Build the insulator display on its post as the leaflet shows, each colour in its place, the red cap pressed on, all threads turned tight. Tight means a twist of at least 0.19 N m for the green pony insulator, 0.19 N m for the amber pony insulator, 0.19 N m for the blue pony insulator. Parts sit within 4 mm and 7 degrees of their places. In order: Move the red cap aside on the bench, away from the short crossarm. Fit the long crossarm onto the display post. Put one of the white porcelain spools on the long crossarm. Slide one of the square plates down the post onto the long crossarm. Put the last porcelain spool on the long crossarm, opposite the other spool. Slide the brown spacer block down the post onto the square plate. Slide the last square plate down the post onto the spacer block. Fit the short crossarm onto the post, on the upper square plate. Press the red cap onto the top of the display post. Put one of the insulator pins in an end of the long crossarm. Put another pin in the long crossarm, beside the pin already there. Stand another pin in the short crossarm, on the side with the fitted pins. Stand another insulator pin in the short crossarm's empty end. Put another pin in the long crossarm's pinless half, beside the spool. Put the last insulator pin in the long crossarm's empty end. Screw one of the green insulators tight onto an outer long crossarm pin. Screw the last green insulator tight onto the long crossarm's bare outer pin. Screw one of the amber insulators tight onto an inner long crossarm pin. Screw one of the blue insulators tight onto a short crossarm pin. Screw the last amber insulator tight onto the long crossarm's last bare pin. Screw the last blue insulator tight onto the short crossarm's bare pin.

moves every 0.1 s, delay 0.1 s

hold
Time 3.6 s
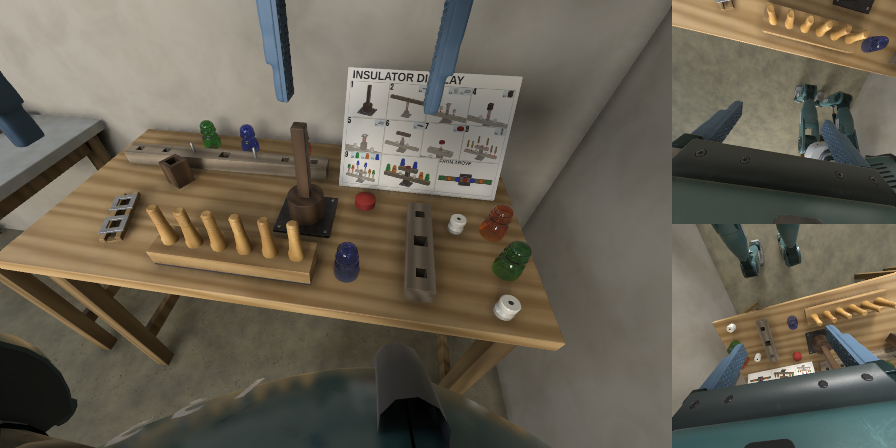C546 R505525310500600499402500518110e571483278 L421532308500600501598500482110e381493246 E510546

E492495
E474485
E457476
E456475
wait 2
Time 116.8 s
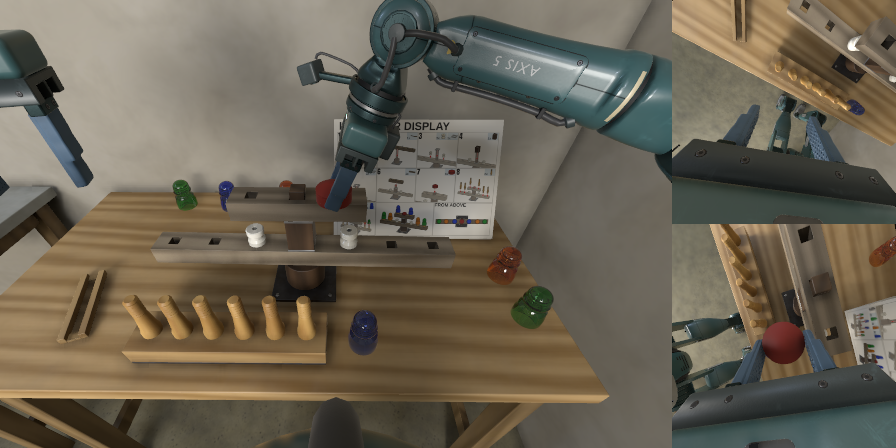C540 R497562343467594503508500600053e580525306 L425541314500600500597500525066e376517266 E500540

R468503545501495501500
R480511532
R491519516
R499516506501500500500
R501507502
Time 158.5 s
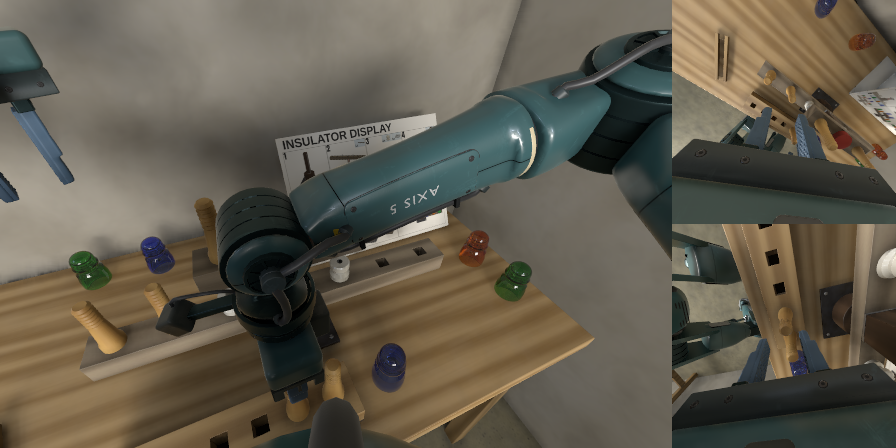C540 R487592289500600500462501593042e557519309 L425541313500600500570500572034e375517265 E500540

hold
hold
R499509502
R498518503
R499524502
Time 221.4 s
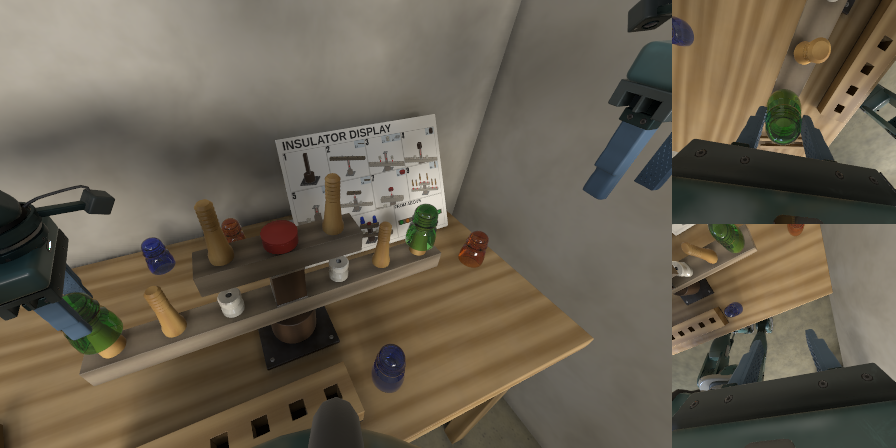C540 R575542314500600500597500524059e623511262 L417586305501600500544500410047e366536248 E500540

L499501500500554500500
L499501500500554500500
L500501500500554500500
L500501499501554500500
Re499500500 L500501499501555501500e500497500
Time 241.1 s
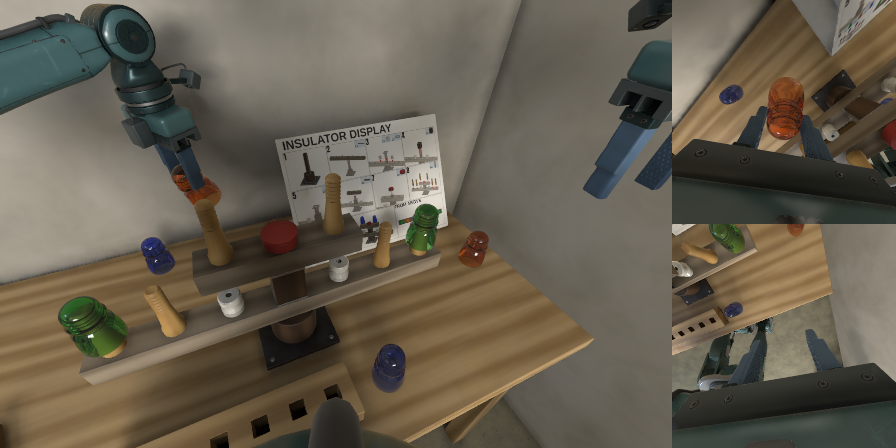C540 R575542314500600500597500524059e623510262 L436567359505600505586498449046e394526293 E500540

L501486470492463494500e484496484
L500490469491464494500e483496482
L500494468491465495500
L500496467491467496500
L501497467490468496500
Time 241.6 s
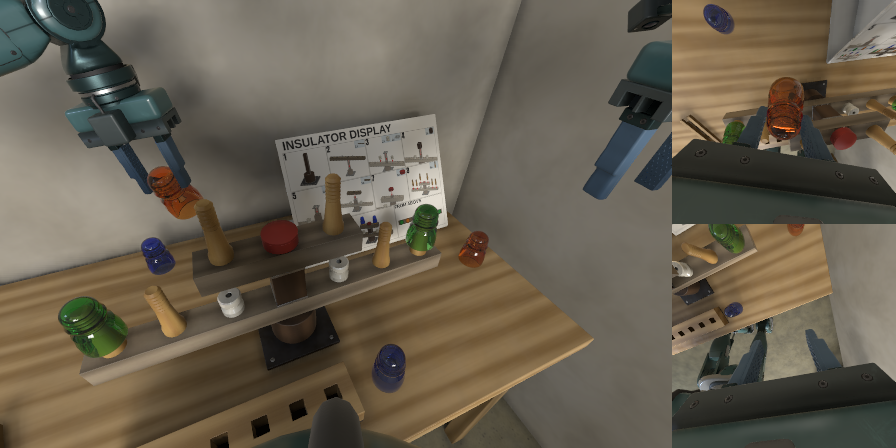C540 R575542314500600500597500524059e623510262 L436561343515599498598485513046e385525284 E500540

L501498468489468496500
L500499469489469497500
L500499470489471498500
L500499471489472498500
L501499471489472498500e488501479
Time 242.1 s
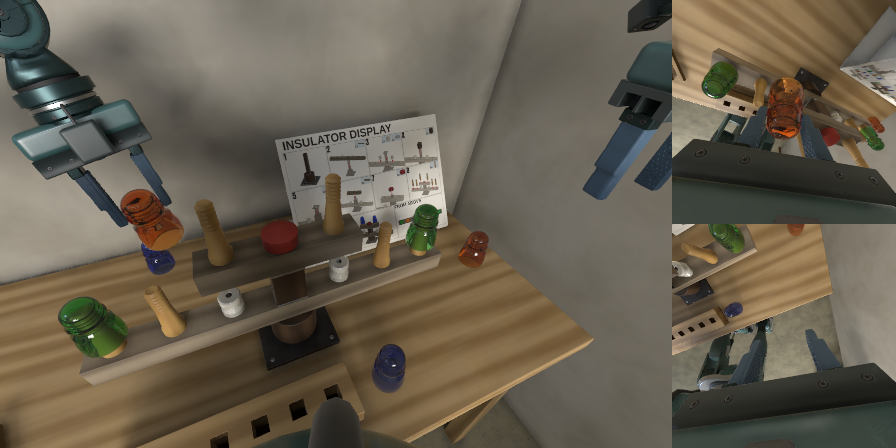C540 R575542314500600500597500524059e623510262 L436561326524597492575487565046e377527274 E500540

L500500472489473499500e489500479
L500502475490476499500
L500511483493484499500
L500519492496492500500
L500515498
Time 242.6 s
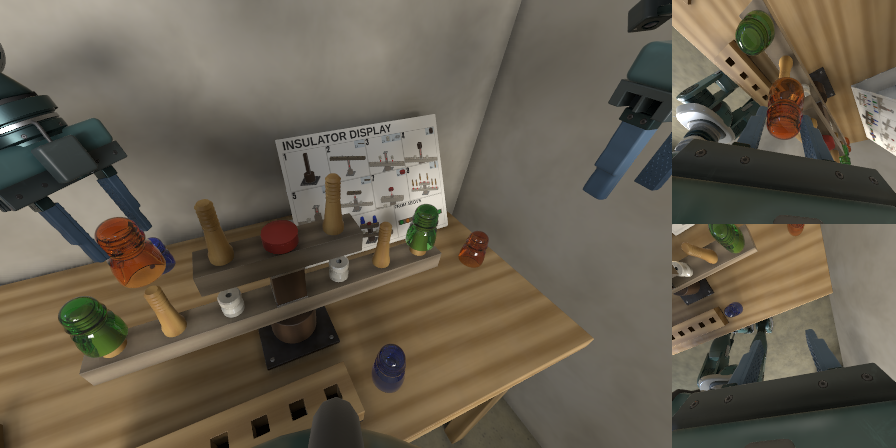C540 R575542314500600500597500524059e623510262 L437563314532594488540499592046e372529264 E500540

hold
hold
L500499500
L501501500
L502506499499500499500
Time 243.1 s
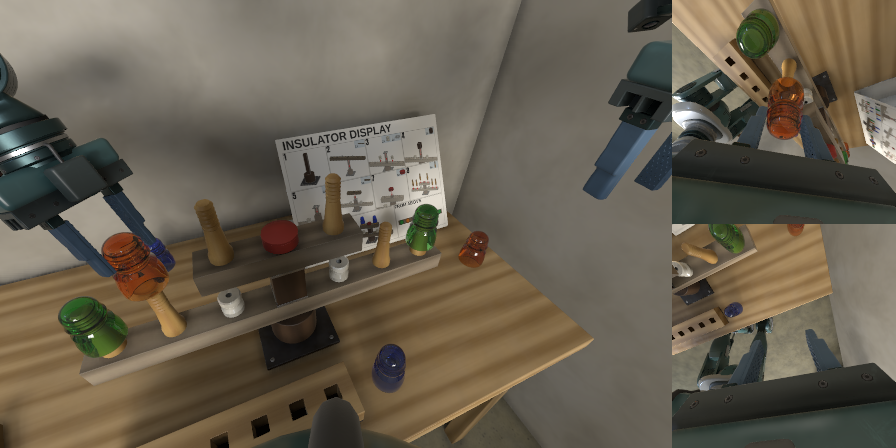C540 R575542314500600500597500524059e623510262 L437567313532594487538500592046e372530264 E500540

L503513498
L501519498
L500522499
L500523500
L500522500
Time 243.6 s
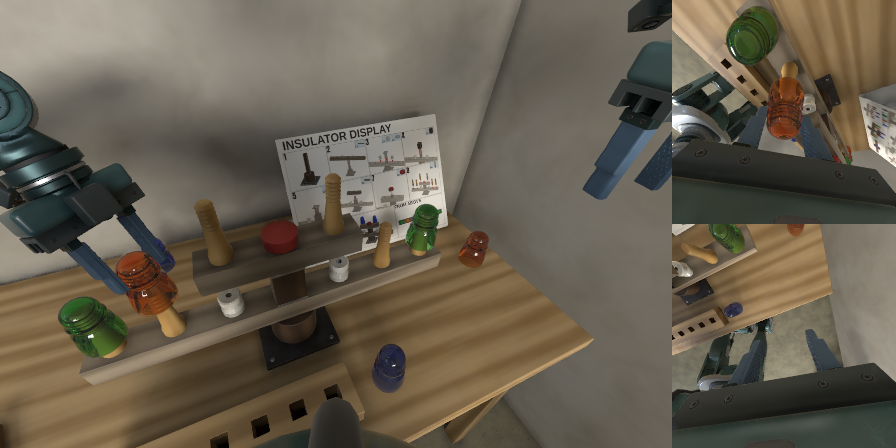C540 R575542314500600500597500524059e623510262 L437575312533593486538501592046e371532263 E500540

L500518500
L500512500
L500505500
hold
hold
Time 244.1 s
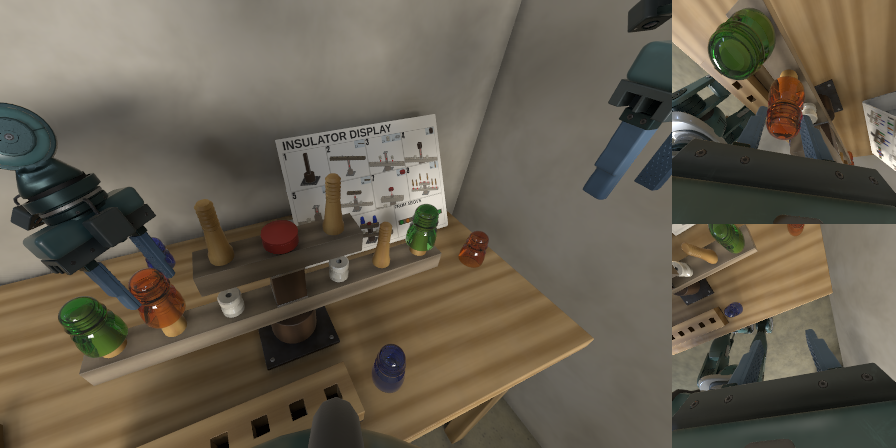C540 R575542314500600500597500524059e623510262 L437582312533593486538501592046e371535263 E500540

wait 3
L500500500500500501510
L500500500500500501503
L500500500500500501513
hold
L500501500501500502500
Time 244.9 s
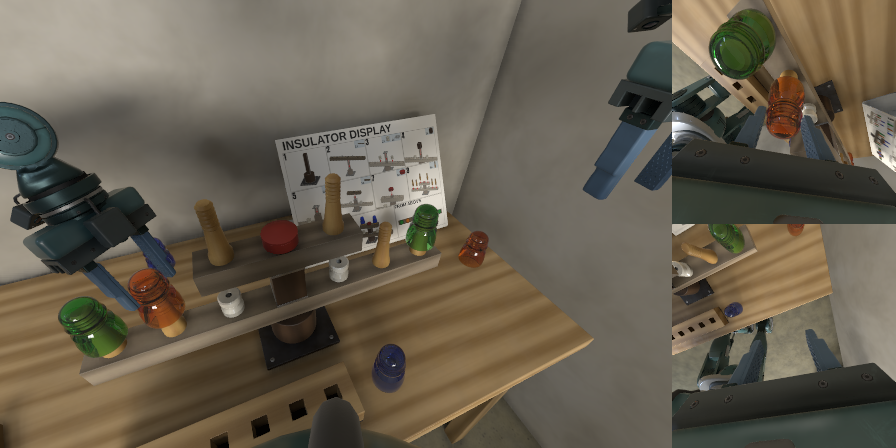C540 R575542314500600500597500524059e623510262 L437582312531594486538501592054e371535263 E500540

L499501500503500507500
L499502501505500512500
L499501501507500515500
L498501501507500516500e506490511
L498501501507500515500
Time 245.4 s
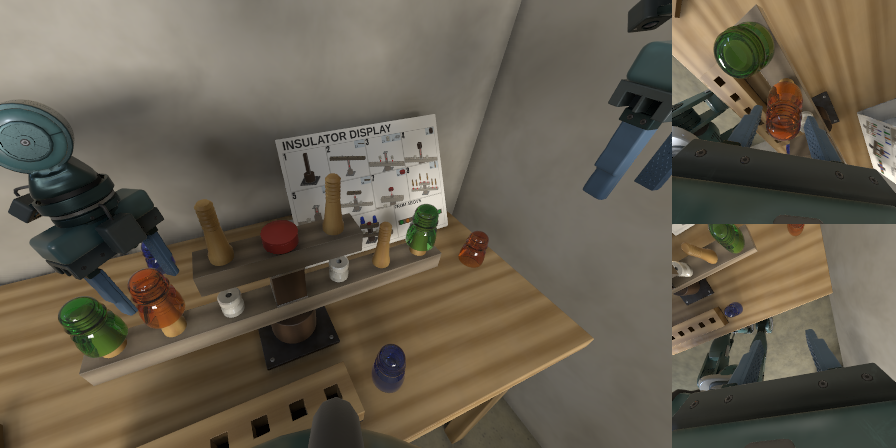C540 R575542314500600500597500524059e623510262 L437583312515599494538500592060e372533266 E500540

L499501501506500513500
hold
L499500500
L499500500500500500500
hold
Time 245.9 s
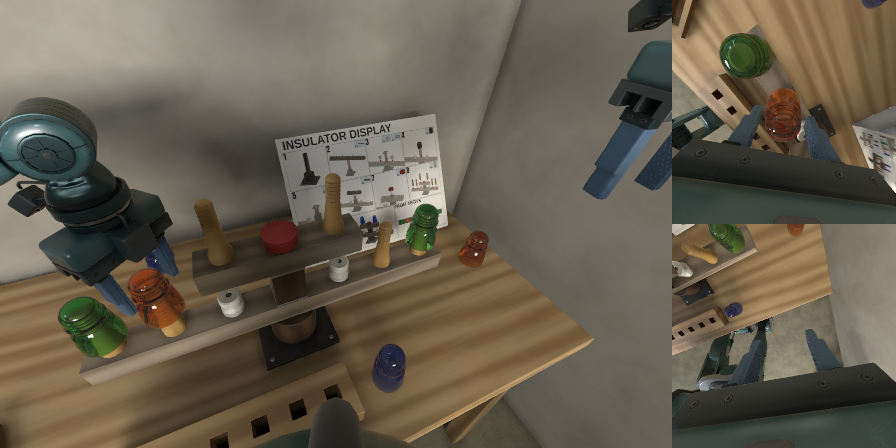C540 R575542314500600500597500524059e623510262 L436583313500600500538500592060e374530270 E500540

L500500500500500500496
L500500499500497500500
L500500499500494500500
L500500499500495500500
L500500500
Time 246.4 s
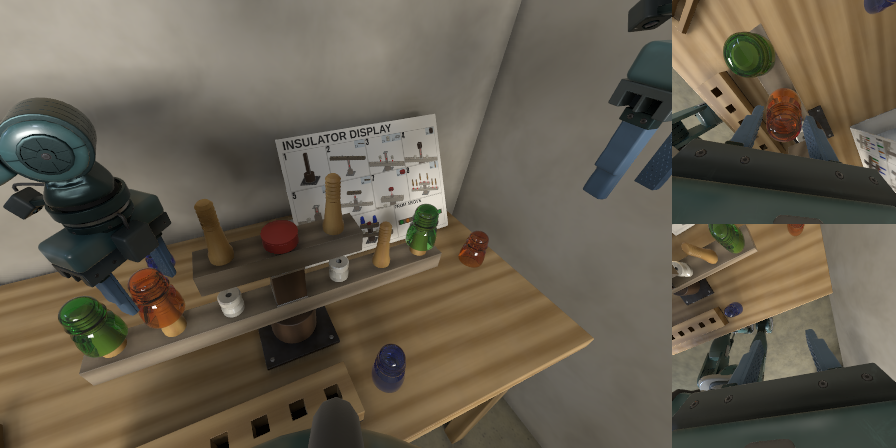C540 R575542314500600500597500524059e623510262 L436583313500600500533500594056e374530270 E500540

L500500500499499500500
hold
hold
hold
L500500500501505500485
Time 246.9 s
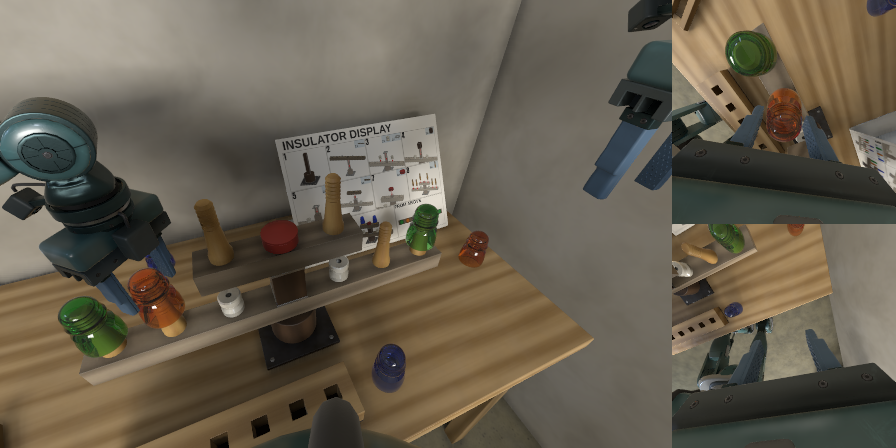C540 R575542314500600500597500524059e623510262 L436583312500600499532500595056e374530270 E500540

L500500500501512500500
L500500500500528500500
L500501500500544500500
L500501500500553500500e500499500
L500501500500555500491
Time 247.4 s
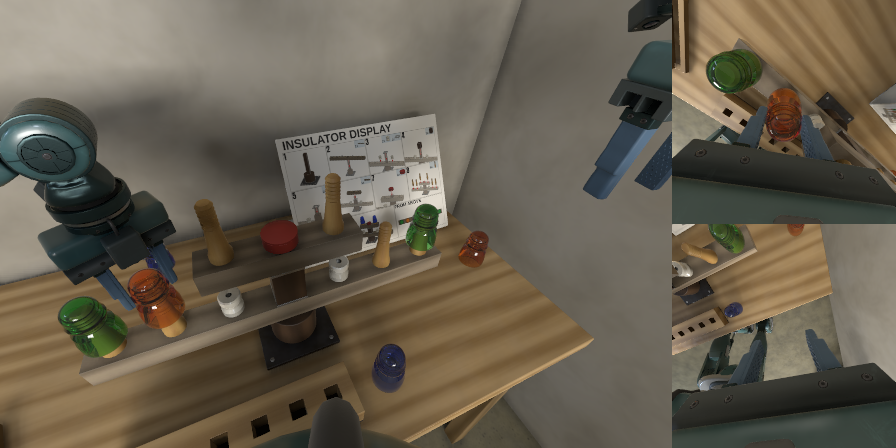C540 R575542314500600500597500524059e623510262 L436583312500600500572500570046e374531270 E500540

L500501500500556500500
L500501500500556500500
L500501500500555500500
L499501500500555500500e500501500
L499501500500555500500
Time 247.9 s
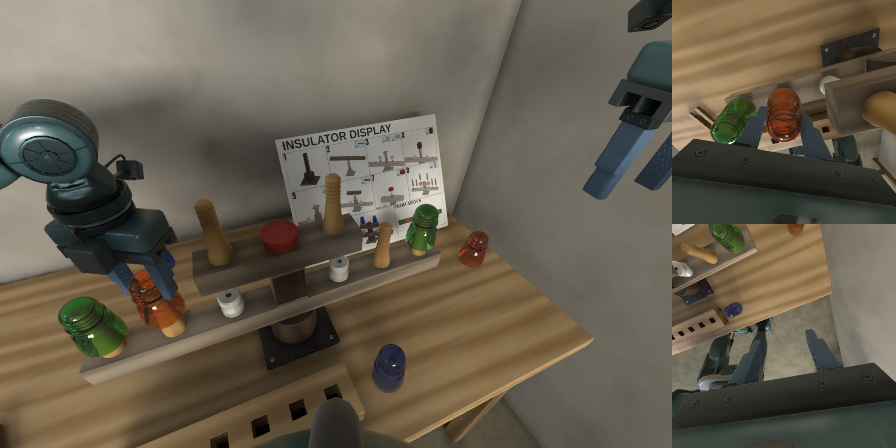C540 R575542314500600500597500524059e623510262 L436583313500600500598500479046e374532270 E500540

L499501500500555500500
L500501500500555500500e500500500
L500501500499556500500
L500501500500556500500
L499501499500556500500
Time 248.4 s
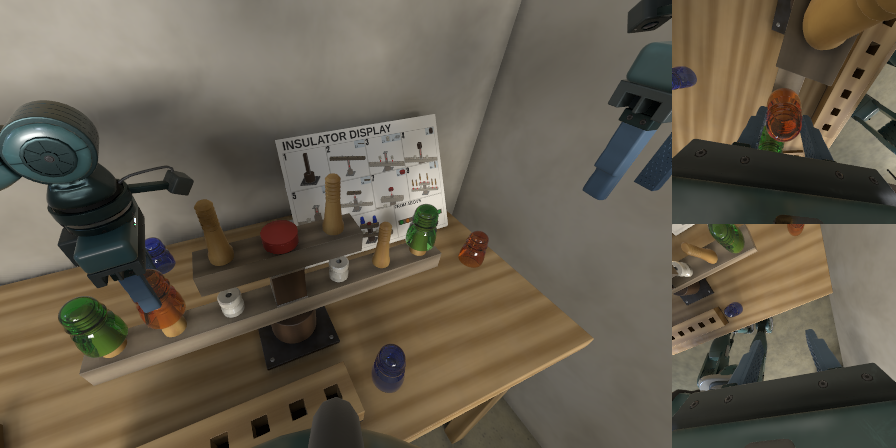C540 R575542314500600500597500524059e623510262 L436584313500600500536500407046e374532270 E500540

L499501499500555500500e501499500
L499501500499555500500
L499501500499555500500
L499501500500555500500
L499501499500555501500
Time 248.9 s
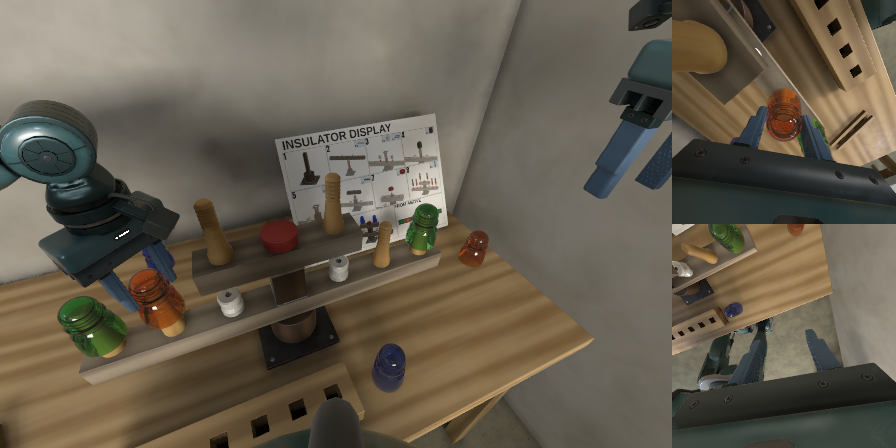C540 R575541314500600500597500524059e623510262 L436584313501600500442500418046e374533270 E500540

L500501500500555501500e500498501
L499501500500556501500
L499500500500556500500
L499501500500555500500
L500501500500555500500
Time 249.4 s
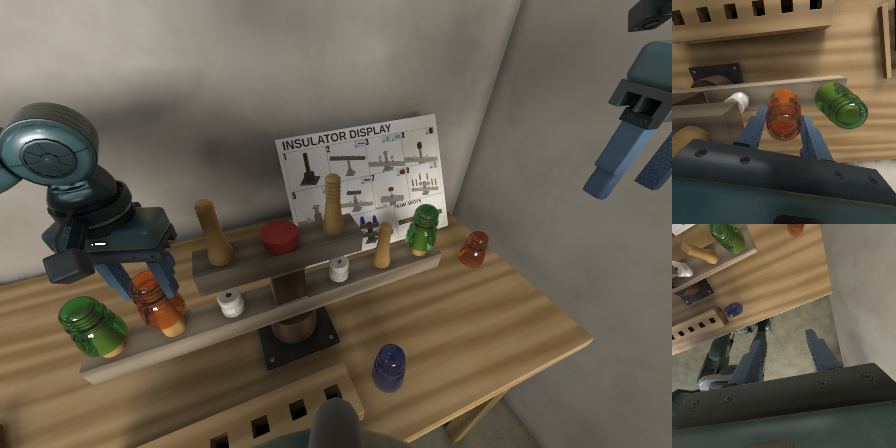C540 R575542314500600500597500524059e623510262 L436584312500600500400500503046e374533270 E500540

L500501500500555500500
L500500500500552500500e500498500
L500500500500534500500
L500500500500514500500
hold
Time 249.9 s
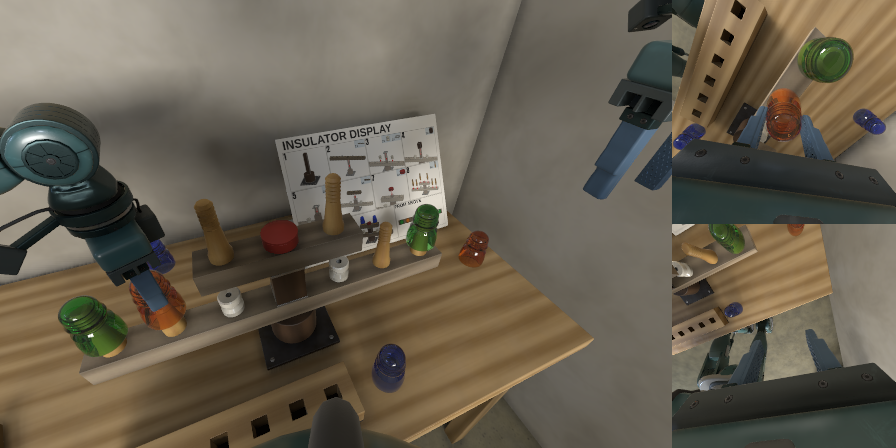C540 R575542314500600500597500524059e623510262 L436584313500600500432500573046e374534270 E500540

hold
L500500500500493500510
L500500500500484500500
L500500500500469500500
L500500500500455500500
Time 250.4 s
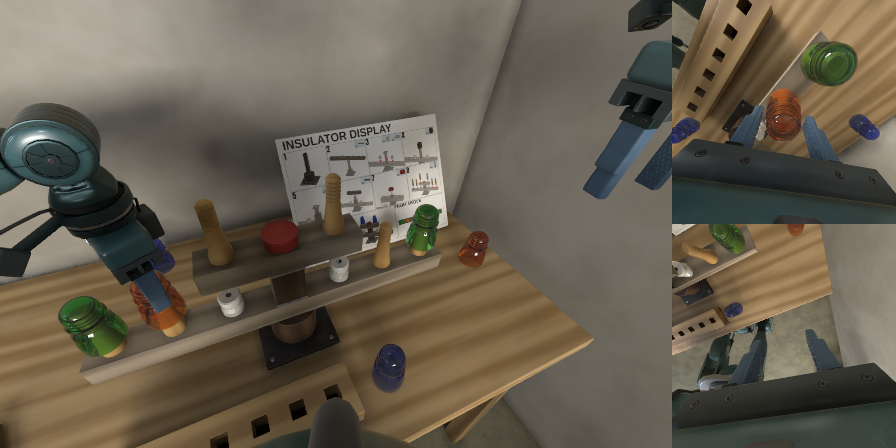C540 R575542314500600500597500524059e623510262 L436584313500600500422500562056e374534270 E500540

L500500500500447500500
L500500500500445500500e500496499
L500500500500445500500
L500500500500445500500
L500500500500445501500
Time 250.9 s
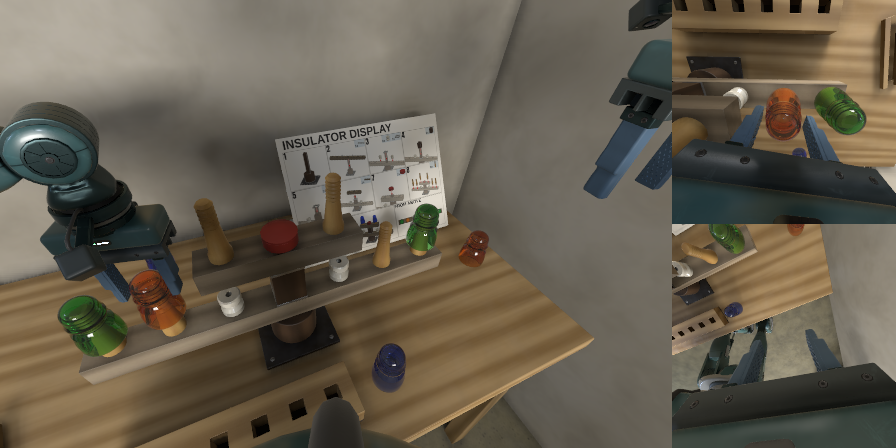C540 R575541314500600500597500524059e623510262 L436584313500600500404500473056e374533270 E500540

L500500500500445501500
L500500500500446500500
L500500500500446500500e500496499
L500500500500445500500
L500500500500445500500
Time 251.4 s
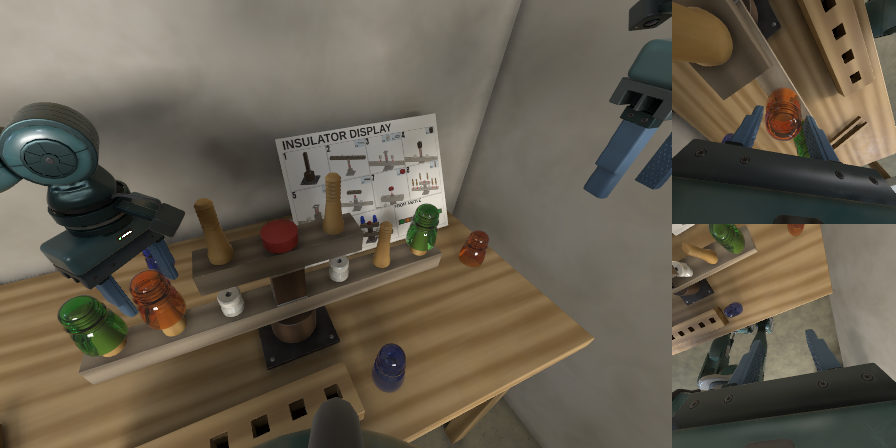C540 R575541314500600500597500524059e623510262 L436584313500600500468500405056e374533270 E500540

L500500500500445500500
L500500500500445500500
L500500500500445500500e501495500
L500500500500446500500
L500500500500446500500
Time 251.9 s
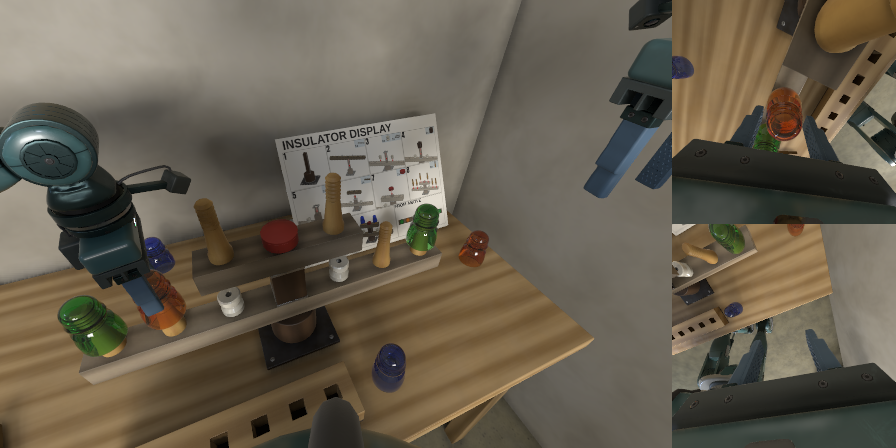C540 R575541314500600500597500524059e623510262 L436584313500600500561500421056e374532270 E500540

L500500500499446500500
L500500500499445500500
L500500500500445500500
L500500500500445501500e500497500
L500500500500445501500
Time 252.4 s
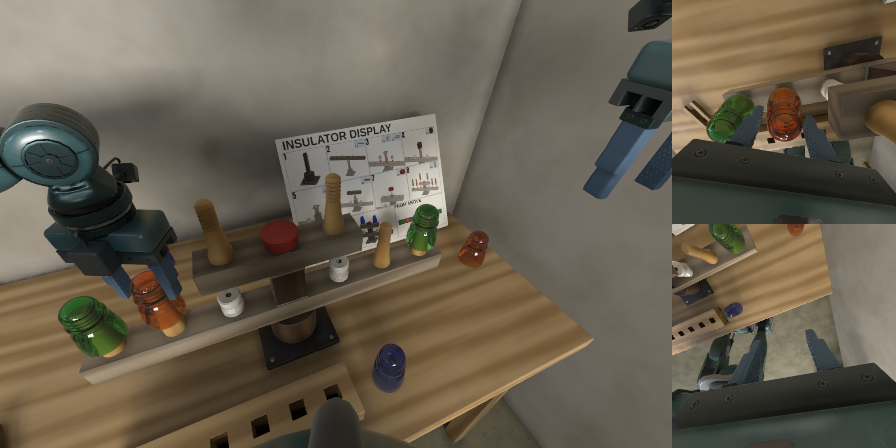C540 R575542314500600500597500524059e623510262 L436584312500600500600500506056e374532270 E500540

L501500500500445500500
L500501500500445500500
L500500500500446500500e500496499
L500500500500449500500
L500500500500467500500
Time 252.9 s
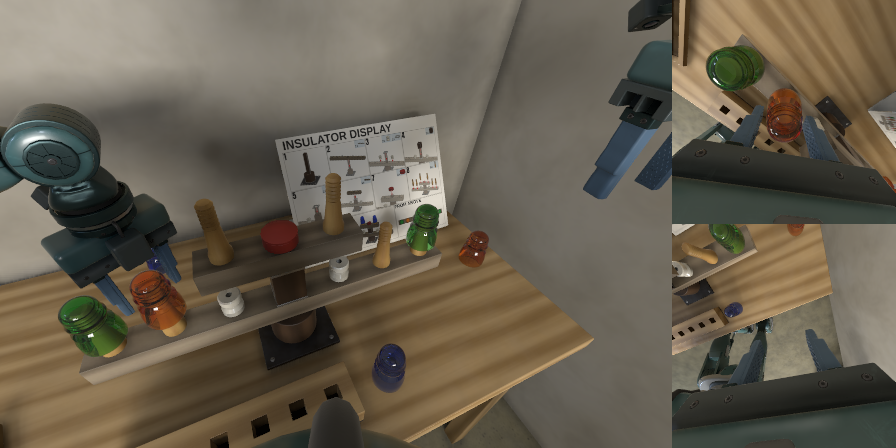C540 R575542314500600500597500524059e623510262 L436584313500600500551500586056e374531270 E500540

L500500500500487500500
hold
hold
L500500500500505500484
L500500500500512500500
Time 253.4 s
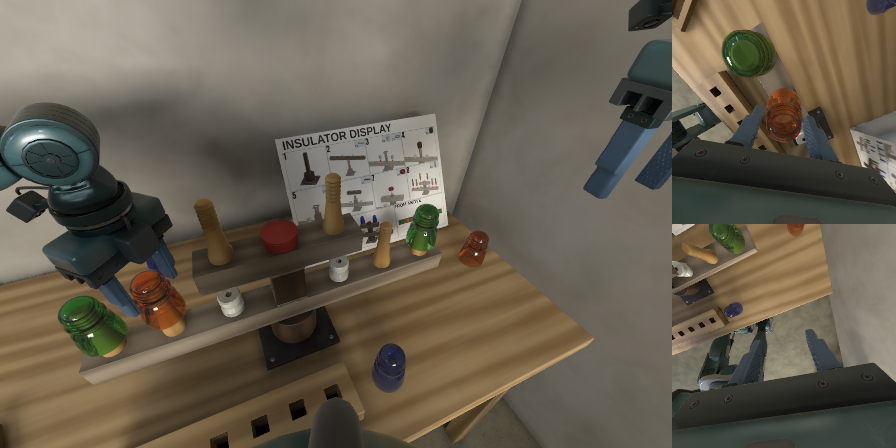C540 R575541314500600500597500524059e623510262 L436584313500600500534500594056e374530270 E500540

L500501500500528500500
L500501499500544500500
L500501499500553500500
L500501499500555500492e500500500
L500501500500555500500
